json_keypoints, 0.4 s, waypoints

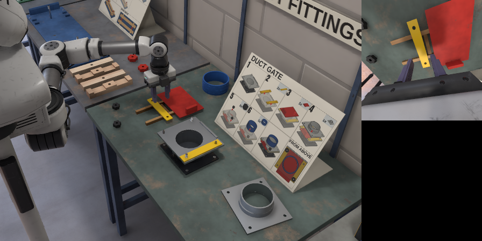R 708 160 84, 0 -1 -100, 100 -7 0, 44. Base. Camera 88 -928 1030, 42 64 -65, 84 -54 1
{"arm": {"points": [708.0, 161.3, 203.7, 676.4, 162.6, 83.6, 740.0, 158.2, 83.7]}, "base": [0.0, 0.0, 0.000]}

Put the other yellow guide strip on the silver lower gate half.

{"arm": {"points": [708.8, 172.0, 186.9, 677.7, 172.2, 66.7, 741.5, 171.7, 67.1]}, "base": [-0.2, 0.0, 0.000]}
